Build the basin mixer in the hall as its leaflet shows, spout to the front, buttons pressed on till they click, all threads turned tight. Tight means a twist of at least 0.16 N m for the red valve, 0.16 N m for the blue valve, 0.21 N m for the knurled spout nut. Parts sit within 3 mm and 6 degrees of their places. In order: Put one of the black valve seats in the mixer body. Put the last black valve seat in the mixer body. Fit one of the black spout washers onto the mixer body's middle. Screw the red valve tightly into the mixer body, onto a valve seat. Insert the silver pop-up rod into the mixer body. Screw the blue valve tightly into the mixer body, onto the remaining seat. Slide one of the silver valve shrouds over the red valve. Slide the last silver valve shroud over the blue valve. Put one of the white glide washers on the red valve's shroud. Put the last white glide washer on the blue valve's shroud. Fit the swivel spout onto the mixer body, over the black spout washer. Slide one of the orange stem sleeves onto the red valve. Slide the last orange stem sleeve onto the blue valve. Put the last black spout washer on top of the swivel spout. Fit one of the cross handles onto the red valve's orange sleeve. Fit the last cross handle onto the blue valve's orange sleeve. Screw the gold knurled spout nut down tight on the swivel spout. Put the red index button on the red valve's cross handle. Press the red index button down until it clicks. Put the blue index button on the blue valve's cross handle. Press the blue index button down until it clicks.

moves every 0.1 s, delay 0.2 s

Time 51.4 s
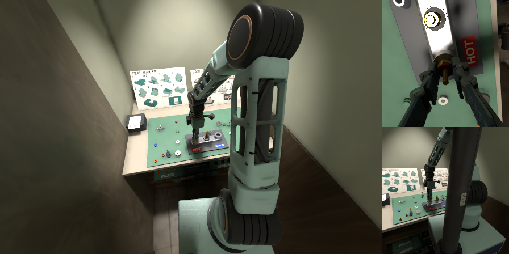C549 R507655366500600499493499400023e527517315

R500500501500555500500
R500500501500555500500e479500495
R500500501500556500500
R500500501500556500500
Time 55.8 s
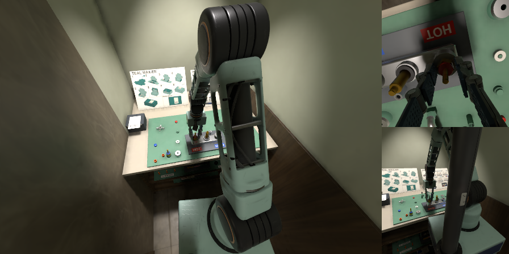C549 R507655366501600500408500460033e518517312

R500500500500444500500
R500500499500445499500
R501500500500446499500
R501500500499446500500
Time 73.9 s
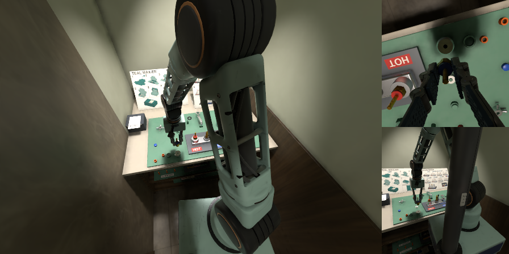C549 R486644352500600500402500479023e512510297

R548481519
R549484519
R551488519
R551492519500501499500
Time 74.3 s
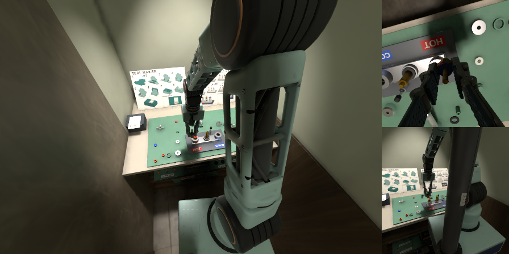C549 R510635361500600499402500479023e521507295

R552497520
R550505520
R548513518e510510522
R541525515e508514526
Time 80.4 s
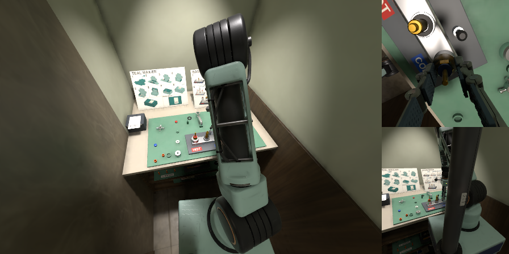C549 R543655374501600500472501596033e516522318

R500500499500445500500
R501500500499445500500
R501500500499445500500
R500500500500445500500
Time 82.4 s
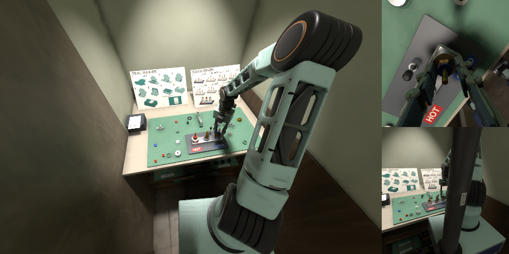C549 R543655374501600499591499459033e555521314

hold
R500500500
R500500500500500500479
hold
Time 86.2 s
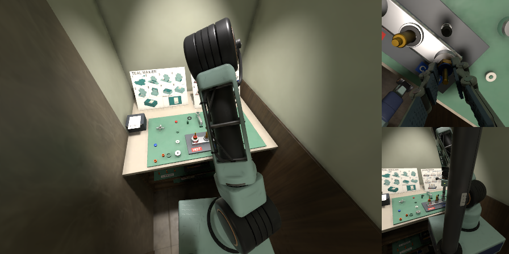C549 R544655373500600499557500582023e507526319

R499500501500555500500e477513503
R498500501500553500500
R498500501500544500500
R498500501500532500510
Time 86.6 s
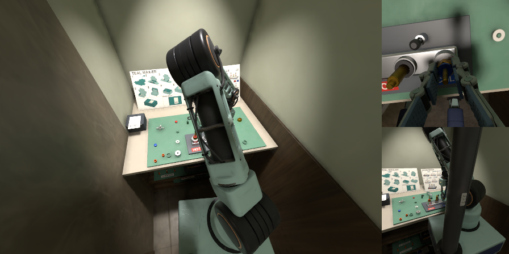C549 R544655373501600499599500513023e498531321

R498500501500517500500
hold
hold
R501501499500498500500
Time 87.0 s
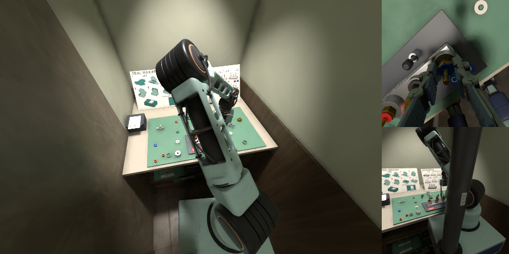C549 R543655374501600499596499473033e495533321

R501500499500488500500
R500500500500476500500
R500500500500462500500
R500500500500451500500
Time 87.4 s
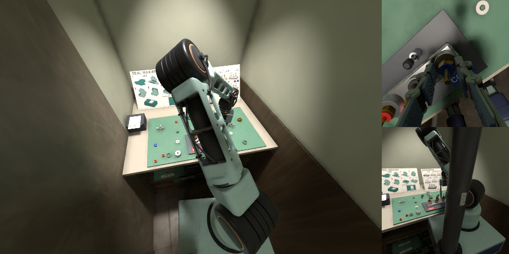C549 R543655374501600499600499491033e497532321

R500500499500446500500
R501500500500444500500
R501500500500445500500
R500499500500445500500
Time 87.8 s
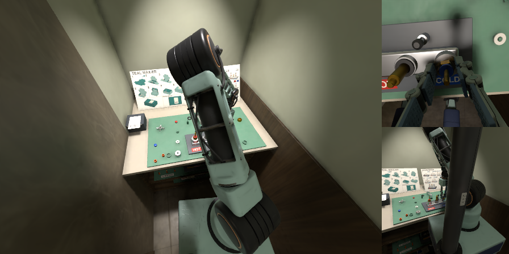C549 R543655374501600499576500565033e505527320

R500499500500444500500
R500500500500445500500
R500500500500445500500
R500500499500445500500e516495497
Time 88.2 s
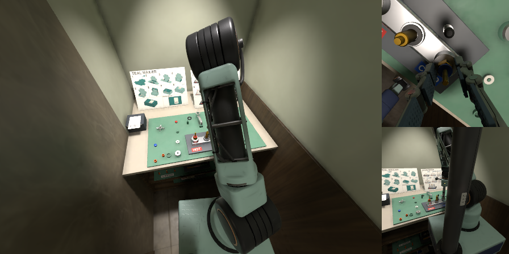C549 R543655374501600499503501600033e514523319

R500500499500444500500
R500500500500445500500
R501500500500445500500
R501500500500446500500
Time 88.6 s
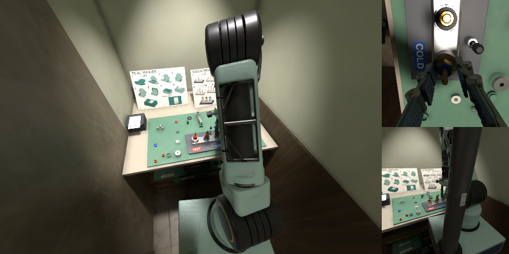C549 R543655373500600500427501569033e522520317

R500499500500445500500
R500500500500445500500
R501500500500445499500
R500500500500445499500
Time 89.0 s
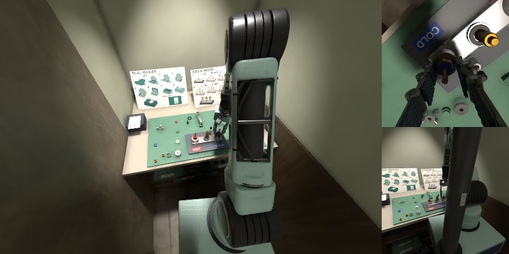C549 R543655374500600500400500493033e530519317

R500500499499445500500
R500500499499444500500
R500500500500446500500
R500500500500445500500
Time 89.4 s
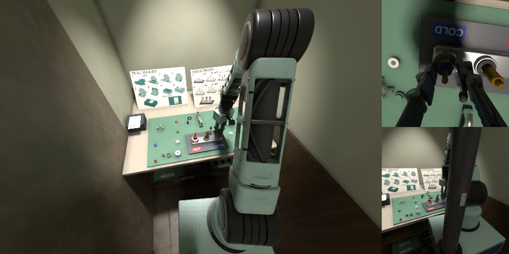C549 R543655373501600499439500421033e538519316

R501500500499444500500
R501500500499445500500
R500500500500445500500
R500501500500445500500
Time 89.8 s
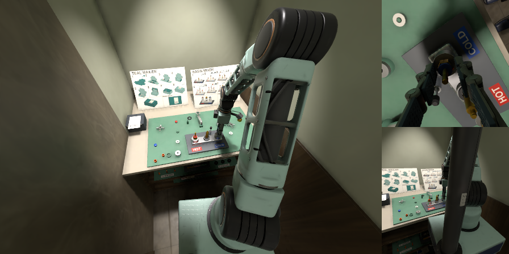C549 R544655374501600499518499402033e546519315

R500501500499445500500
R500500500499447501500
R500500500500457501500e512502498
R501500499500469500500
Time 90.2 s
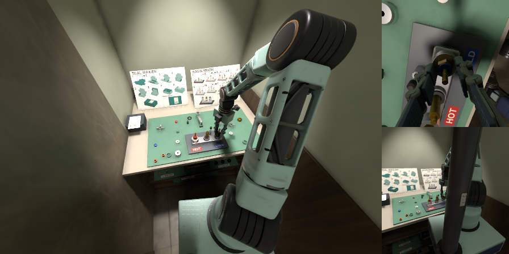C549 R543655374501600499579499439033e554521314

R500500500500483500500
hold
R500500500
R499500500500500500479
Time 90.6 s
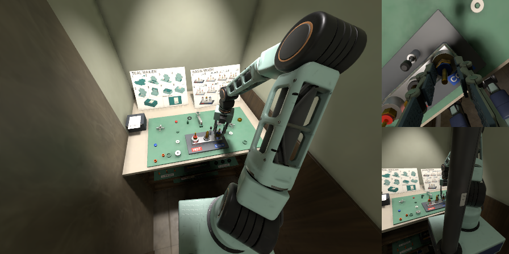C549 R544655374501600499596499473033e556521314

hold
hold
hold
hold
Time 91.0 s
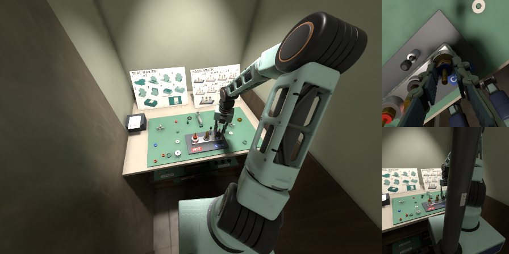C549 R543655374500600499596499474024e556521314

hold
hold
hold
R501500499500512500500
R501500499500526500500
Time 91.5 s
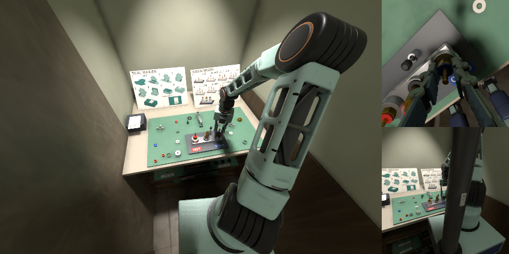C549 R543655374500600499596500471023e556521314

R501500499500539500500
R501500500500550500500
R501500500500555500500
R501500500500556499500
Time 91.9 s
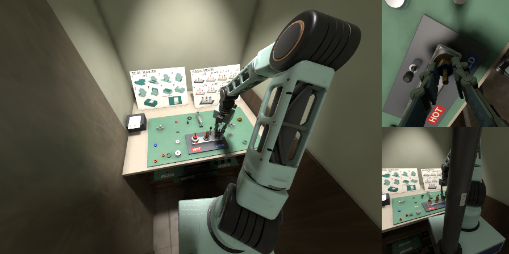C549 R543655374500600499561499421023e551520315

R500500500500557499500
R500500500501556500500
R500500500501554499500
R500500500500556499500
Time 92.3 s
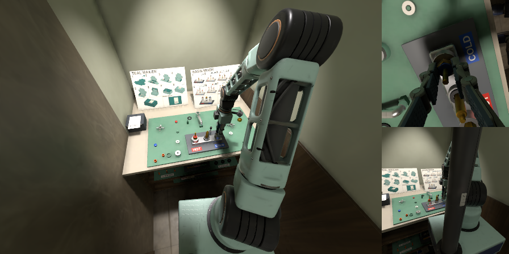C549 R543655373500600499481499402023e543519315

R500500500500556500500
R500500500500556500500
R500500501500555500500
R500500501500556500500
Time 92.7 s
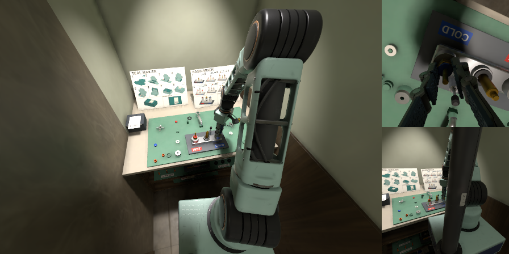C549 R543655373500600499414500448023e536519316

R500500501500556500500
R500500501500555500500
R500500501500555500500e478503502
R500500501500555500500
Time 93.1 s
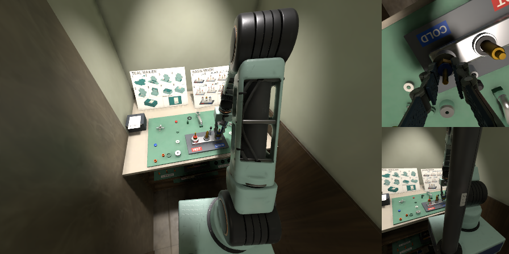C549 R544655373500600499402500520023e528519317

R499500501500556500500
R499500501500554500500
R499500501500555500500
R499500501500556500500
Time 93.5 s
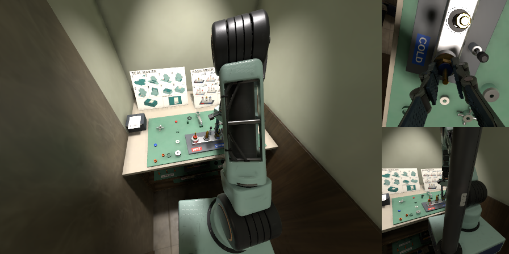C549 R543655373500600499448501586023e519521318

R499500501500556500500
R499500501500555500500
R499500501500555500500
R499500501500555500500
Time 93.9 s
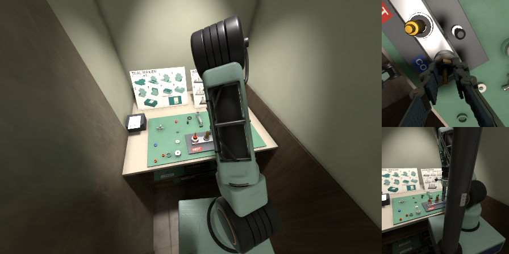C549 R544655373500600499540501592023e511524319

R499500501500554500500
R499500501500555500500e476512503
R499500501500555500500
R498500501500553500500
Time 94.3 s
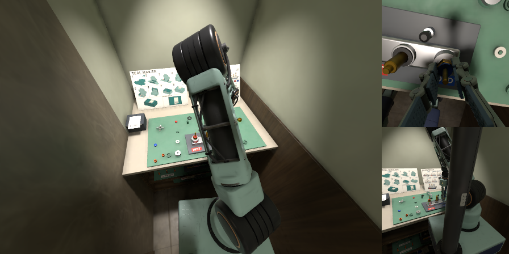C549 R544655373501600499591500542023e502529320

R498500501501544500500
R498500501501531500510
R498500501500517500500
hold
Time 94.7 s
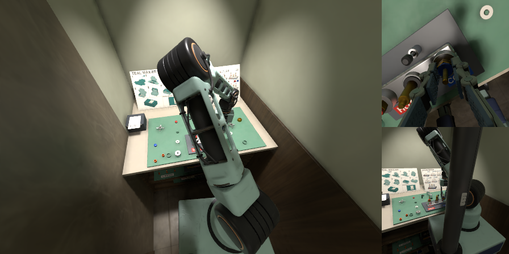C549 R544655373501600500597499478024e495533321

hold
R501500499500498500500
R501500500500488500500
R500500500500475500500
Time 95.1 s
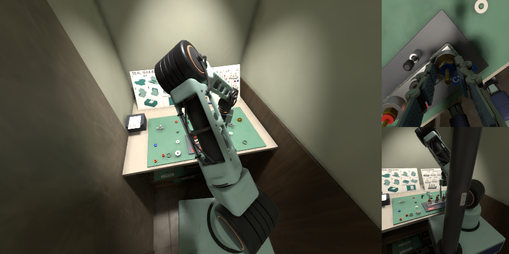C549 R543655374501600499596499474033e495534321

R500500500500461500500
R500500499500451500500
R501500499500446500500
R501500500500445500500
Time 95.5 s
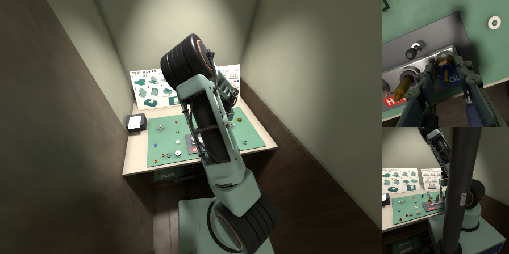C549 R543655374501600500593500537033e501529320

R500500500500444500500
R500500500500444500500
R500500500500444500500
R500500500500444500500
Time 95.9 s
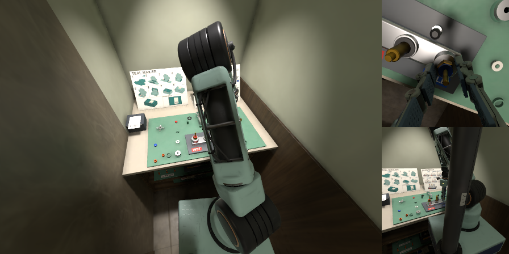C549 R543655373501600500544500590033e510525319

R500500500500445500500e515494498
R501499500500445500500
R500500499500444499500
R500500500500445500500
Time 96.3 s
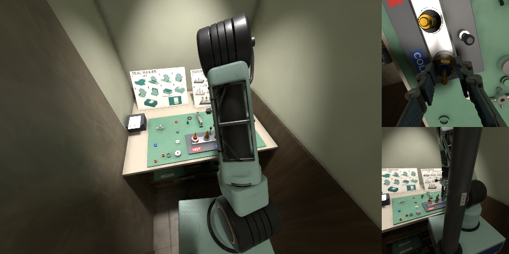C549 R544655374501600500453501588033e518522318

R500500500499445500500
R501500500499445500500
R500500500500445500500
R500499500500444500500
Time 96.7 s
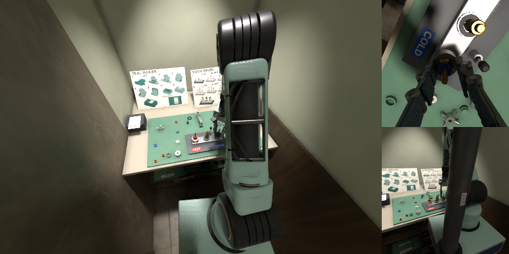C549 R544655374501600499403501524033e526520318

R500500500500445500500
R500500500500445500500
R501500499500445500500
R501500499500444500500
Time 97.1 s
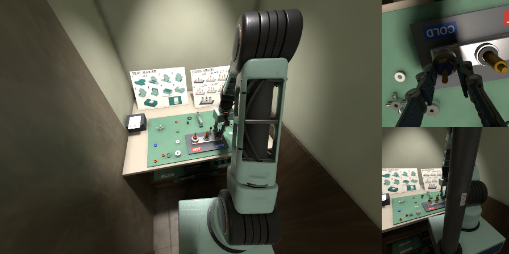C549 R543655374501600500417500444033e533519317

R500500500499444500500
R500500500499445500500
R500500500500445500500
R500500500500445500500
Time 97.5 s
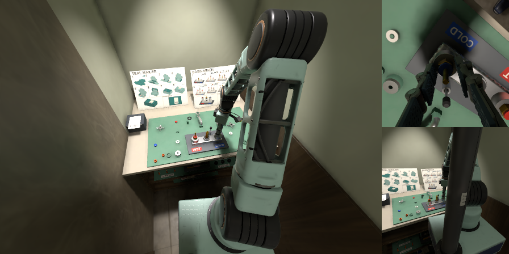C549 R544655373501600499486499401033e542519316

R500501500500445500500
R500501500500445500500
R500500499499444500500
R501500499499446500500
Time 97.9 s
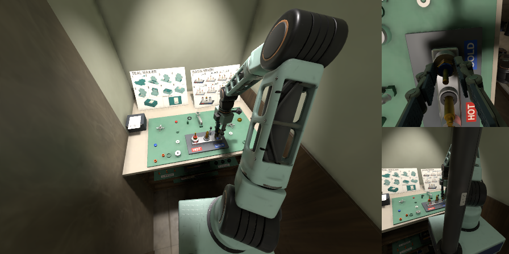C549 R543655374501600500564499423033e549520315

R501500500500457500500
R500500500500469501500
R499500500500483501500
hold
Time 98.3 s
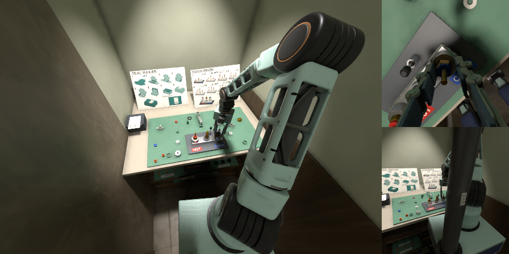C549 R543655374500600499596499472033e556522315

hold
R500500500500501500479
hold
hold
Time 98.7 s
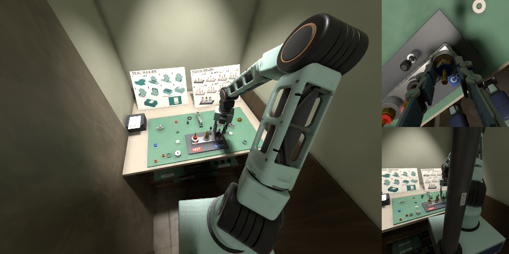C549 R543655374500600500596500473030e557522314

hold
hold
hold
hold
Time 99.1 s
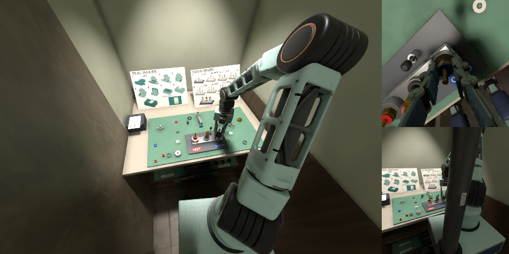C549 R543655374500600500596500473023e557522314

hold
R501500499500510499500
R501500499500522499500
R501500499500534500500e485496501
R501500500500543500500
R501500500500548499500
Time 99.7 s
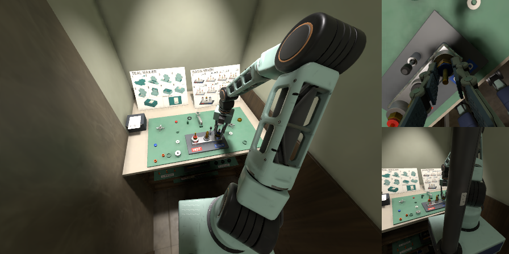C549 R543655374500600500584500446023e553521315

R501500500500549499500
R501500500500548500500
R500500500500548500500
R500500500500548500500
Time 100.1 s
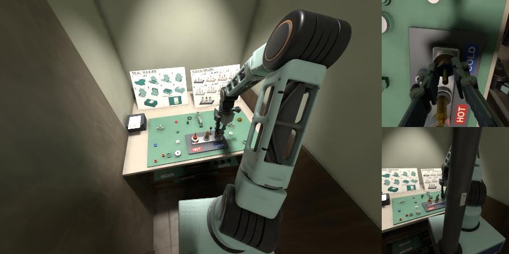C549 R543655374500600500536499407023e547520315

R500500500500548500500
R500500500500548500500
R500500500500547500500
R500500500500548500500
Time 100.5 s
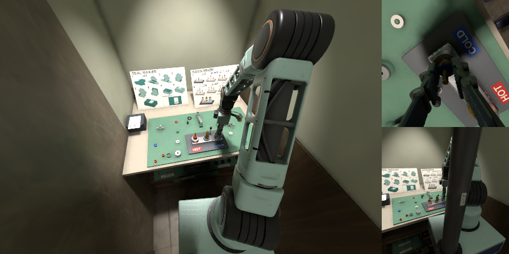C549 R543656373500600499465500406023e540519316

R500500501500546500500
R500499501500537500500
R500499501500525500500
R500499501500521500500
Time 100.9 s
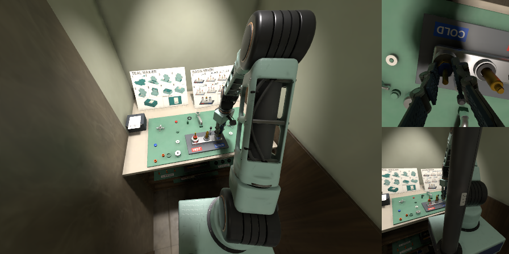C549 R544656373500600499413500450023e534519317

R500499501500519500500
R500499501500512500500
hold
hold
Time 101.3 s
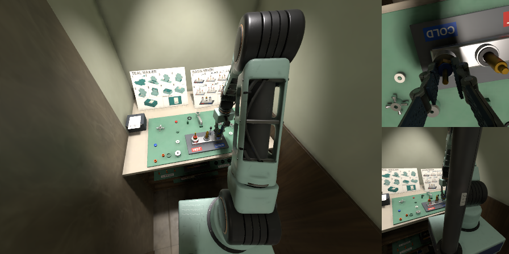C549 R544656373500600499402500478023e532519317

R500499501501500500513
hold
R500500499
hold
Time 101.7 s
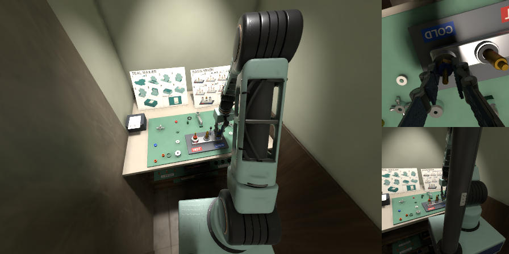C549 R544655374500600500402500479030e532519317

R500499499
R500489499
R500478500499500500516
R499466501500499500500
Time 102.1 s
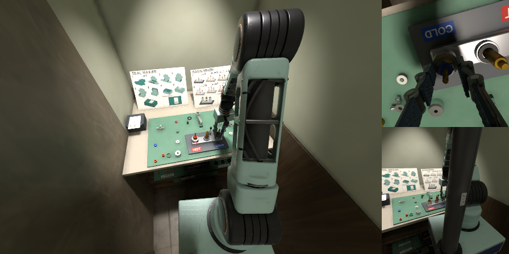C549 R544655373500600500402500479036e532518315

R500460503500497500500
R503464511500493500500
R506475522499489500500
R508490533499485500500
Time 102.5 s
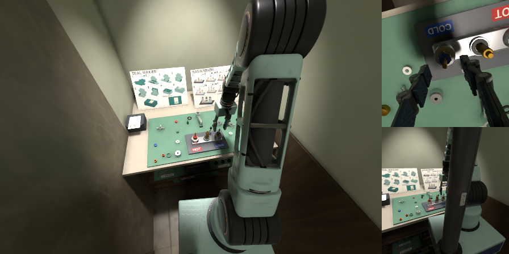C549 R544638376500600500404500474052e532513308

R508501538500483500500e503519526
R509510537500483500500e504522529
R508515535500483499500e508524529
R509521533501483499500e510526528
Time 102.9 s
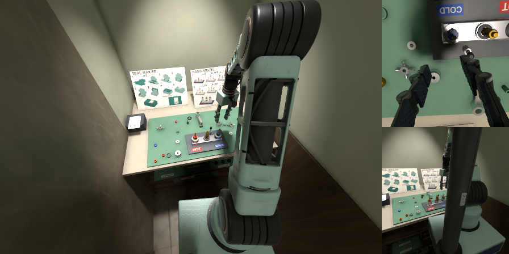C549 R547637391500600499413500451052e534520318

R508527531501483500500
R506533526501484500500
R505536520501485500500
R502530512501490500500
